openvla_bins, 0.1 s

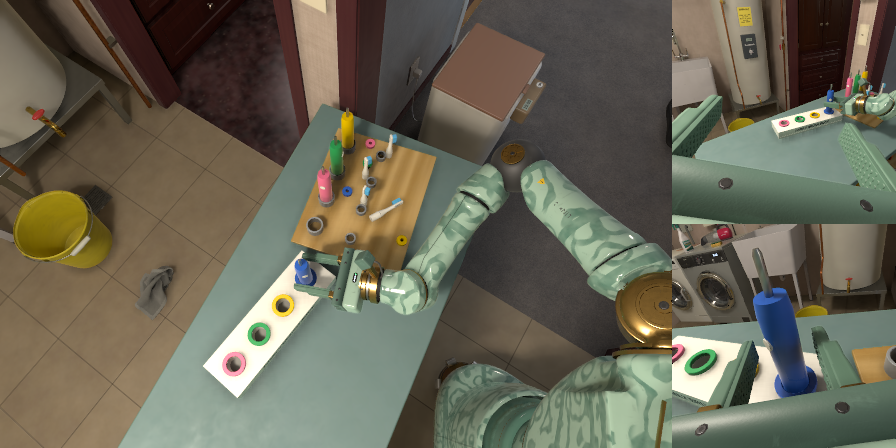R -60 94 857, -94 -12 31, 23 -91 34, 51. L 39 515 415, -51 -77 39, 84 -35 41, 110. Base. Camera 1781, -3 -36 -93

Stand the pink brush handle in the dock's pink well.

137 126 126 127 131 131 119 128 128 128 128 128 128 255 128 128 128
